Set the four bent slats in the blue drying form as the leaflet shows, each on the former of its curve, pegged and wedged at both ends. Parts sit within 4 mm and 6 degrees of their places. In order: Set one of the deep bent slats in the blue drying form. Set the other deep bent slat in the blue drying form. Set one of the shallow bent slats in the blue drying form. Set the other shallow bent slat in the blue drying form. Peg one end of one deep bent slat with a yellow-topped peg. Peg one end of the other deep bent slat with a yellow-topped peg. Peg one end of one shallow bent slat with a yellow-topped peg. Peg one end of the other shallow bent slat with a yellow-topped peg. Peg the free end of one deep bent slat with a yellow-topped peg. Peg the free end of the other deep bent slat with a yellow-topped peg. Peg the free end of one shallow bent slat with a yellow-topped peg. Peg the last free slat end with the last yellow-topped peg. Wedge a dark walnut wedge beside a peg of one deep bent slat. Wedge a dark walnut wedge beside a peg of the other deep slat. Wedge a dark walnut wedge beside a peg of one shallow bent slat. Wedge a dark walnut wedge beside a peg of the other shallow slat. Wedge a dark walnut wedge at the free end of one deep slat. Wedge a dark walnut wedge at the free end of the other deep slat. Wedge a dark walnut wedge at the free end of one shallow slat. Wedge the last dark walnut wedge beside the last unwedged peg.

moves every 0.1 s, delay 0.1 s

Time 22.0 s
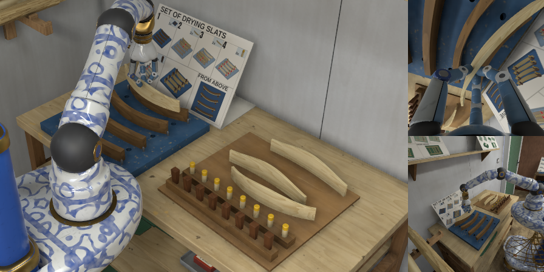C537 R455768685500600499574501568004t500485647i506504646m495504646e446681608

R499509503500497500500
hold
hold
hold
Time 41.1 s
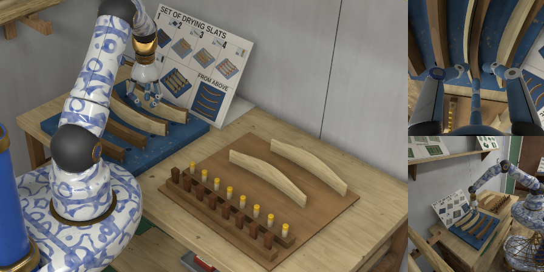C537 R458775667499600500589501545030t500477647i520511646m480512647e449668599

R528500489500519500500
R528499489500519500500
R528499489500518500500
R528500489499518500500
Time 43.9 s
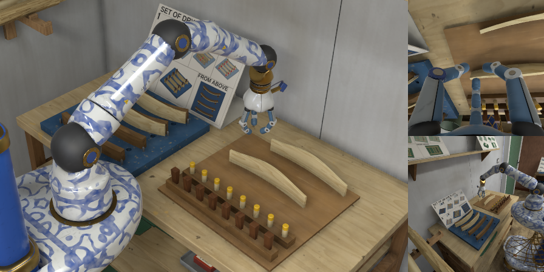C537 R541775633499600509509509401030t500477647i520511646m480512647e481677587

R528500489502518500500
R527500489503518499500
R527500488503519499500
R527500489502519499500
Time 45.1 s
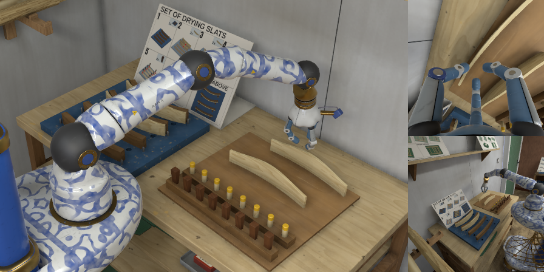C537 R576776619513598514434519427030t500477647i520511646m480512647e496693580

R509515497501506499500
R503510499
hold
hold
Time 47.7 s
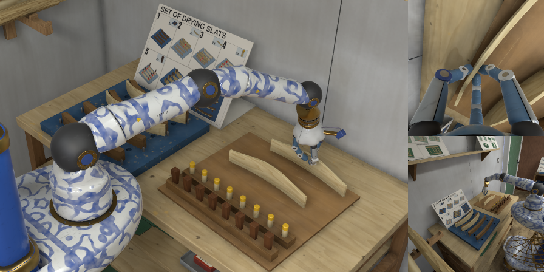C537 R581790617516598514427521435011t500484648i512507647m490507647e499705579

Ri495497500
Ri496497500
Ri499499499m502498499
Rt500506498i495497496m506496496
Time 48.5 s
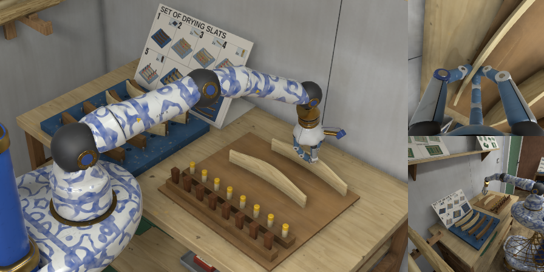C537 R581790617516598514427521435004t500484647i506504646m495504646e499705579

hold
hold
R500491500
R500481500500499500500
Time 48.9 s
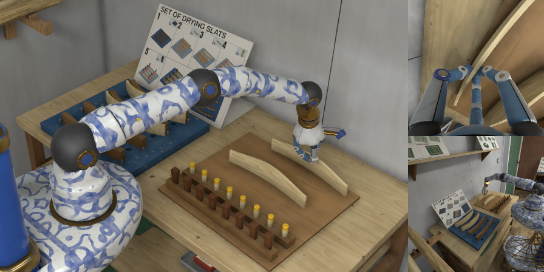C537 R581790617516598514427521435004t500484647i506504646m495504646e499705579

R500465500t500509496
R498454500500499500500
R490453502499495500500
R481462505498489501500
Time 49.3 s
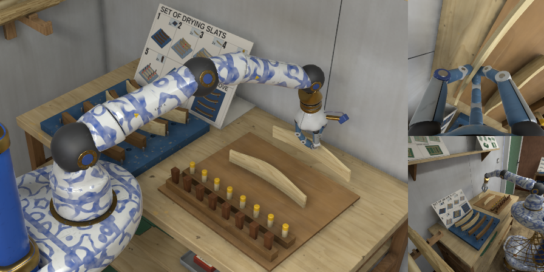C537 R581774617516598514428521434004t500484646i506504646m495504646e498697578

R474478507498484501500
R470493507498482502500
R468499507498481502500
R468499508498481501500
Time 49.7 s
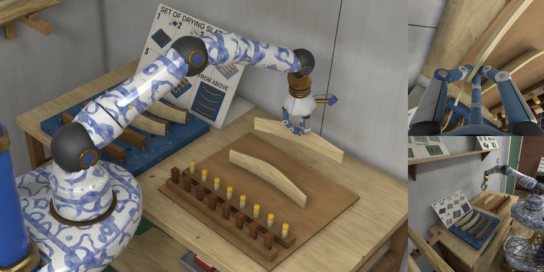C537 R571767619511598515442519420004t500484646i506504646m495504646e491684580

R468499508497481501500
R468499508497481501500
R468500508497481501500
R468499508497481501500
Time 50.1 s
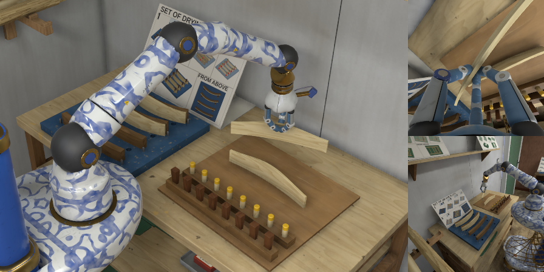C537 R556767623505599513470514406004t500484646i506504646m495504646e485676582

R468499508498481501500
R469499508498481501500
R468500508497481500500
R468500508497481500500
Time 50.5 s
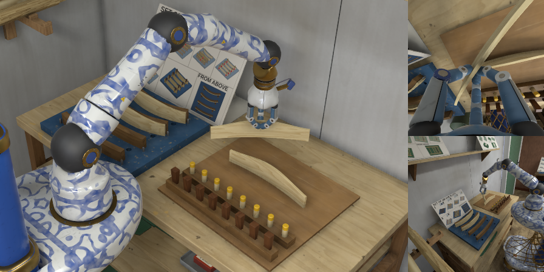C537 R542767627501599511497511401004t500484646i506504646m495504646e479670583

R468499508497481500500
R468499507497481500500
R467499508498481500500
R468499508498481500500
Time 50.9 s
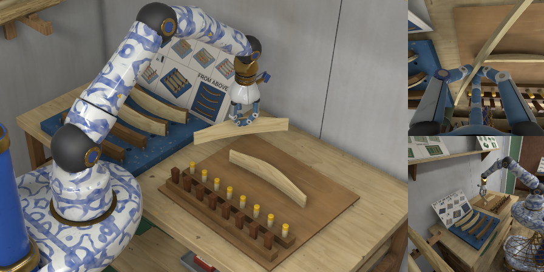C537 R529767630499600507525507403004t500484646i506504646m495504646e473665584

R468500508497481499500
R468500508497481499500
R468499508498481499500
R468499508498481499500
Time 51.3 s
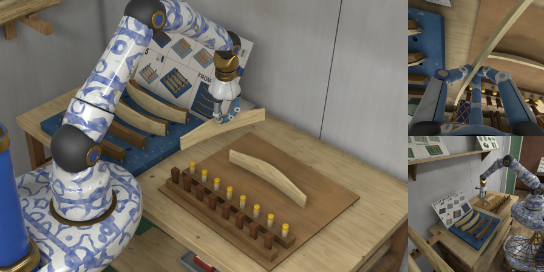C537 R515767634499600503551503414004t500484646i506504646m495504646e466661585

R468499508498481499500
R467500508499481499500
R467499507499481500500
R468499507499481500500
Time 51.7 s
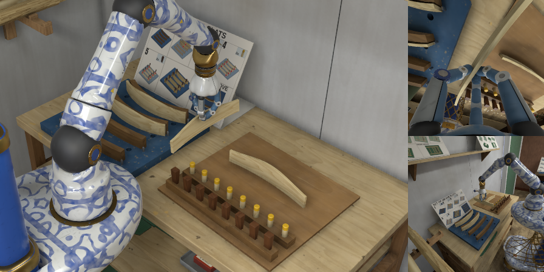C537 R501767637500600501573500432004t500484646i506504646m495504646e460658586

R468499508500481500500
R467500508500481501500
R468499507500481501500
R468499507500481500500
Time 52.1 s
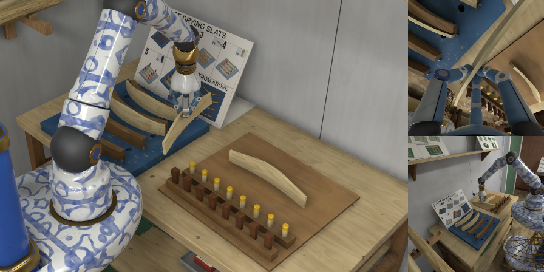C537 R488767640500600500589500455004t500484646i506504646m495504646e455655585

R468499508500481500500
R467500508500481500500
R468500508500481501500
R468499507500481501500
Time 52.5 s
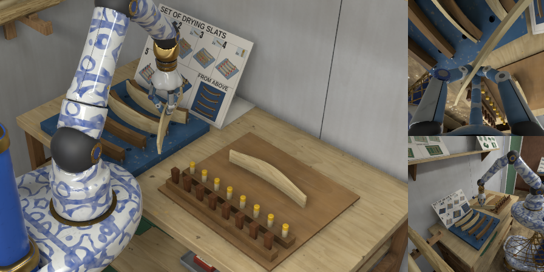C537 R474767644500600500598500481004t500484646i506504646m495504646e450653586

R468499507500481500500
R467499507500481500500
R468500507500481500500
R468500508500481500500
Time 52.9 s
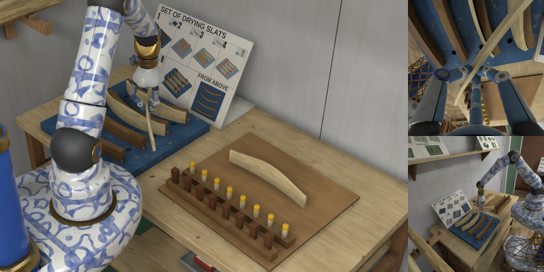C537 R461767647500600500600500510004t500484646i506504646m495504646e446653586

R468499508500481501500
R467499508500481501500e495502503
R468499507500481500500e494502503
R468500507500481500500
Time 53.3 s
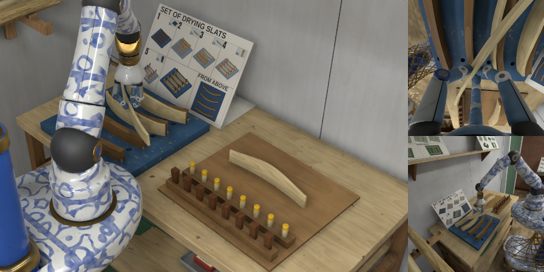C537 R447767651500600499593501537004t500484646i506504646m495504646e443653588

R468500507500481500500
R468500507500482500500
R468503507500482500500
R471508507500483501500
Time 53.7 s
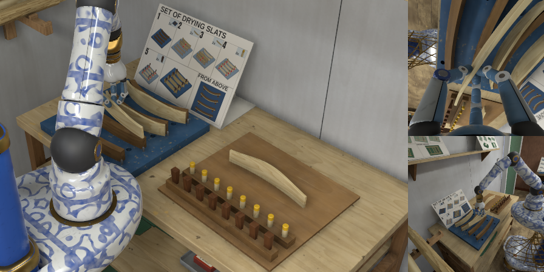C537 R435767654500600499581501559004t500484646i506504646m495504646e439655590

R481513505501488501500
R491516502501494500500
R497511500500498500500
hold
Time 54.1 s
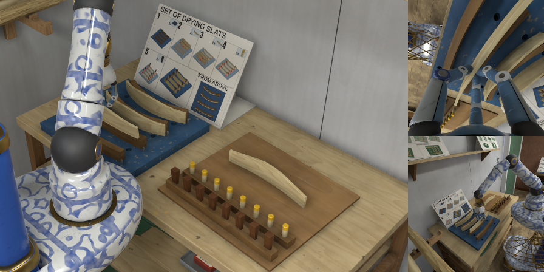C537 R426773656500600499569501572004t500484646i506504646m495504646e436658594

hold
hold
hold
R501504500499500500500t500508497i491495495m510493494
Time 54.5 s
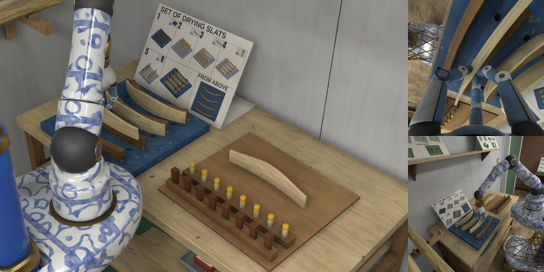C537 R426773656500600499569501572004t500484646i506504646m495504646e436659595

R502509501498501501500t500506497i493496496m508495495
R504517503496501502500t500505498i494497497m507495496
R505521505495501503500i495497497m506496496
R505521505t500504498i496497498m505496497
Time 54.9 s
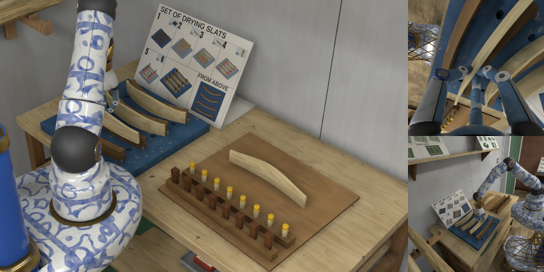C537 R427779656498600494570505572005t500484647i507504646m495504647e437662598

R504517503498500501500i497498498
R502512501m504497497
R501508501t500503499m504497498
R500504500t500502499i500500499m500499498
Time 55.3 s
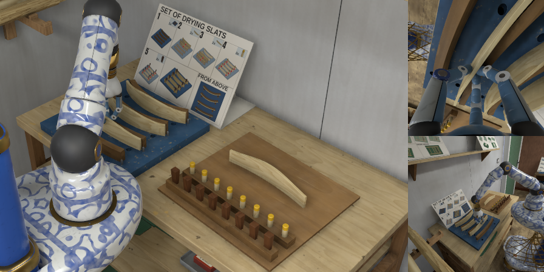C537 R429785658496600491570509571005t500484646i507504646m494504647e439669602

Rt500499500i505503500m494502500
Rt500498500i509505500m490505500
Rt500498500m489505501
Ri508504501m490505501
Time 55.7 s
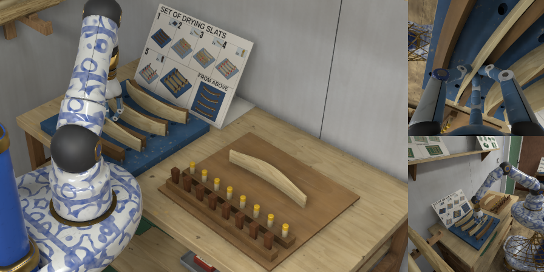C537 R429786658497600492570508571014t500482647i512507646m489506646e439670603

Ri506503501m492504501
hold
Ri504502502
Rm497502501
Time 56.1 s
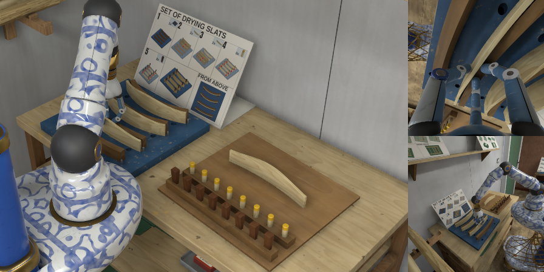C537 R429786658497600492570508571024t500481647i517510646m481510646e439669603

hold
Rm499501501
Rm500500501
Rm501500501
R500501499502500499500
R499501499505500498500m501500500
R498500498506500498500m501500500
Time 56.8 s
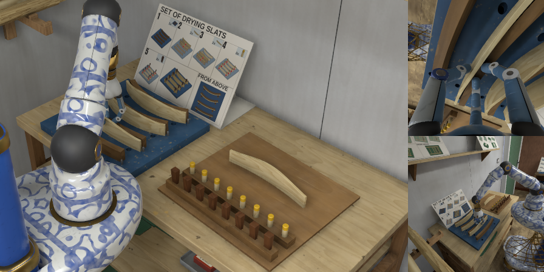C537 R429786657497600493570507571024t500481647i517510647m482511647e439669602

R498500498505500498500m501499500
R499500499503500499500i501500501m502499500
Ri498499500
hold
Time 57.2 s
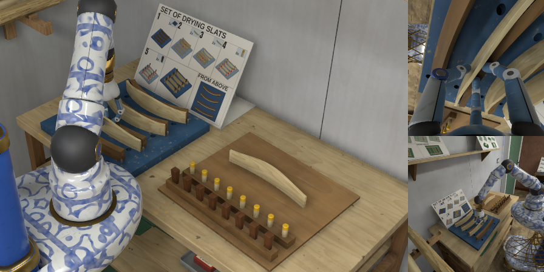C537 R428786657500600500570500571025t500481647i519511648m483510647e437666600

Rt500503500i495497499m503498500
Rt500505500i494496499m505497500
Rt500505500i494497499
Rt500505500i495497500m505497500
Rt500501500i495497500m505497500
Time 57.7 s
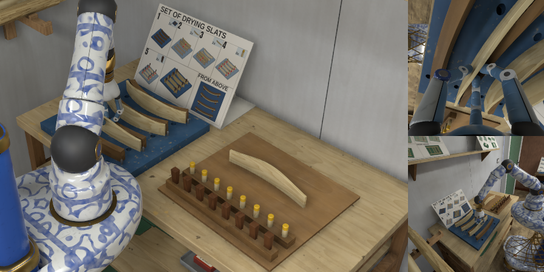C537 R428786657500600500570500572014t500485647i513508647m487508647e437666600

Ri495497499m506496499
Rt500500499i494496499m506496499
Ri494496499m506496499
hold
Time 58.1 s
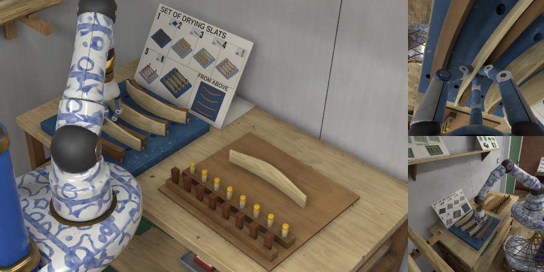C537 R428786657500600500570500572008t500484647i509506647m492506647e437666600

Rt500505498i497497497m504497497
Rt500509496i493495494m508494494
Rt500512495i489493492m511493492
R500499500
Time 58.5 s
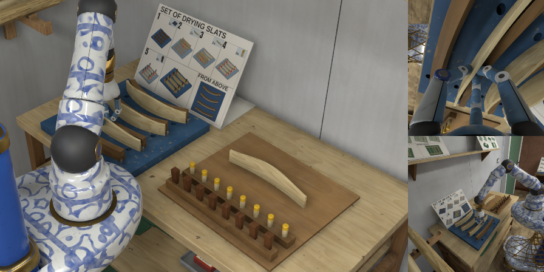C537 R428786657500600500570500572005t500484647i507505647m494504647e437666600

R500497500
R500496500
hold
hold
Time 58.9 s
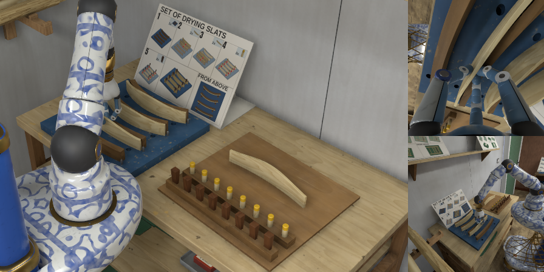C537 R428785657500600500570500572004t500485647i506505646m494505647e437665600

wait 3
R501499501499500501500t500508496i492495495m508494494
R501499501497499503500t500507497i494496496m506495496
R501502501t500506498i495496497m505496497
R501504500t500505498i496496497m505496497
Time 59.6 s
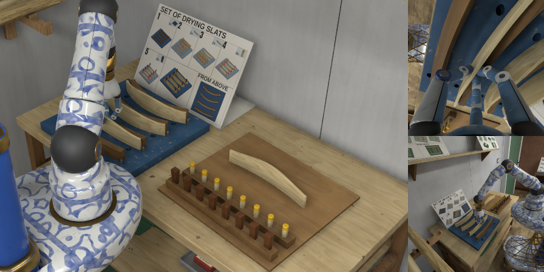C537 R428785657499600499570502572004t500485647i506505646m494505646e438666600

Rt500503498i499498498m501498498
R500500500t500499499i505502500m495502500
Rt500497499i509504500m490504500
Rt500497500i510504501m490504501
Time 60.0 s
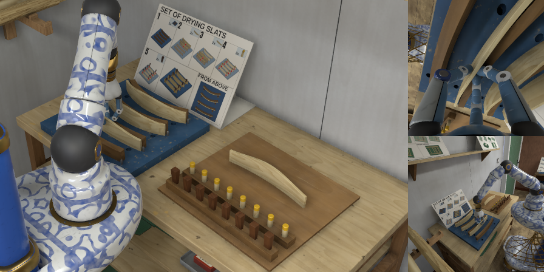C537 R429786657497600497569504572007t500484647i508506646m493506646e439667601

Rt500497500m492503500
Rt500499500i503502500m496502500
hold
hold
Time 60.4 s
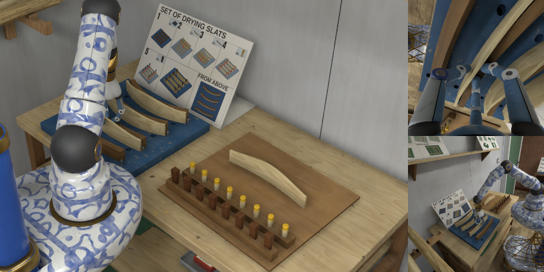C537 R429786657497600497569504572022t500481647i517509647m484509646e439667601

hold
R500493500m501500500
R501485500499501500500t500497500i503501500m497502500
R504477498499503500500t500496500i503502500
R508474496500505500500
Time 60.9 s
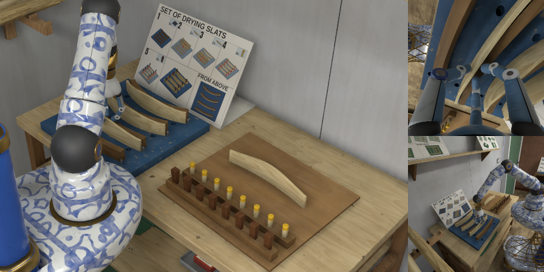C537 R429783657497600497570504572023t500480646i517510646m483510646e439665600

R515481493500511500500
R522491491500516500500
R525498490500519500500
R526500489500519499500
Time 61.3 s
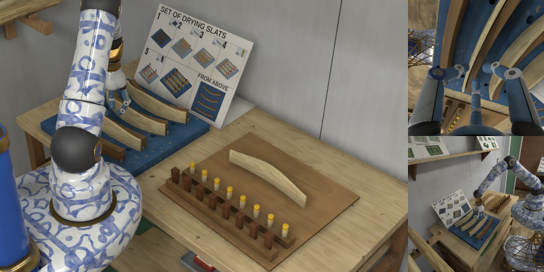C537 R435775655497600498580504560030t500477646i519512646m480511646e440660595

R525500489500519499500
R526500488500519499500
R526500489500519500500
R526500489500519500500
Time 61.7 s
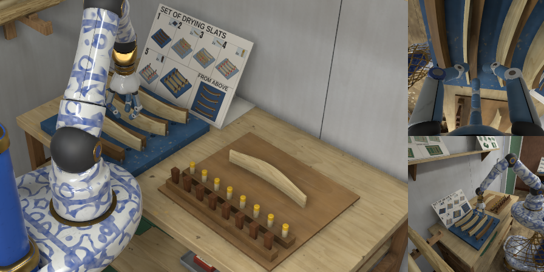C537 R445775650497600499593503536030t500477646i519512646m480512646e443657592

R526500489500519499500
R526500489500519499500
R525500489499519499500
R525500489499519499500
